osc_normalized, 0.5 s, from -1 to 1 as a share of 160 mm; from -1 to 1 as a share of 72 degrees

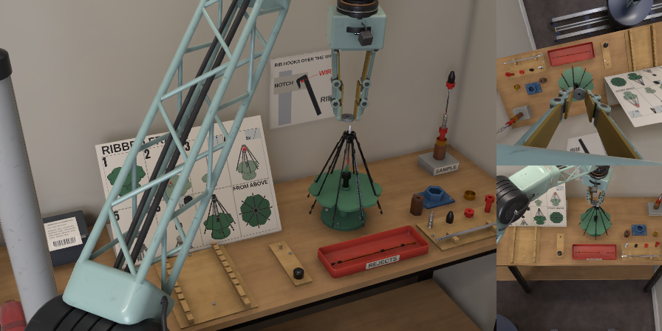R 735 661 328, -2 -1 -100, -94 35 2, 31. Camera 8 -562 1036, 31 80 -52, 93 -37 -1

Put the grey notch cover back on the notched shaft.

[0.058, 0.032, -0.068, -0.004, -0.002, -0.001, 0.99]
